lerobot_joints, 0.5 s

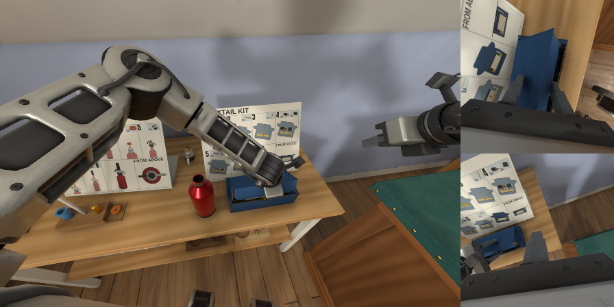R joints 27 54 -4 127 -122 99 25, 445 -307 308, 57 9 -82, 15 -99 -1, 0. L joints 97 -5 -127 94 -121 45 41, 431 -101 111, 41 -25 -88, -90 -25 -35, 49. Torso joints 453. Base. Camera 120 9 568, 69 8 -72, 11 -99 0
{"right_j1.pos": 26.9, "right_j2.pos": 53.9, "right_j3.pos": -3.8, "right_j4.pos": 126.8, "right_j5.pos": -121.7, "right_j6.pos": 98.5, "right_j7.pos": 25.5, "right_grip.pos": 0, "left_j1.pos": 96.8, "left_j2.pos": -5.1, "left_j3.pos": -127.2, "left_j4.pos": 93.5, "left_j5.pos": -121.2, "left_j6.pos": 44.7, "left_j7.pos": 41.2, "left_grip.pos": 45, "t1.pos": 453.4, "forward.pos": 0.0, "left.pos": 0.0, "turn_left.pos": 0.0}

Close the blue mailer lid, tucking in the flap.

{"right_j1.pos": 27.2, "right_j2.pos": 53.9, "right_j3.pos": -3.9, "right_j4.pos": 126.7, "right_j5.pos": -121.6, "right_j6.pos": 98.7, "right_j7.pos": 25.5, "right_grip.pos": 0, "left_j1.pos": 94.0, "left_j2.pos": -6.7, "left_j3.pos": -127.4, "left_j4.pos": 94.7, "left_j5.pos": -130.3, "left_j6.pos": 50.9, "left_j7.pos": 46.9, "left_grip.pos": 44, "t1.pos": 452.3, "forward.pos": 0.0, "left.pos": 0.0, "turn_left.pos": 0.0}
